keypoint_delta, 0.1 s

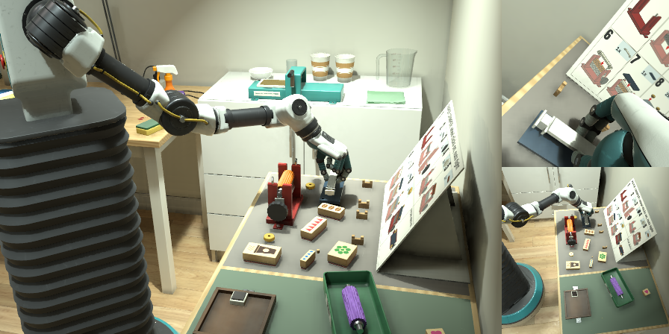R 196 671 1375, 0 100 0, 98 0 -22, 15, tips 15 32 124, 23 62 125, 6 62 125, -10 41 57, -21 41 51. Base. Camera 728, -2 42 91, 100 4 0

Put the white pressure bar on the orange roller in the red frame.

R500463500514500497486500503t501513496i499495499m500495498r499501499l500500500 B500500500
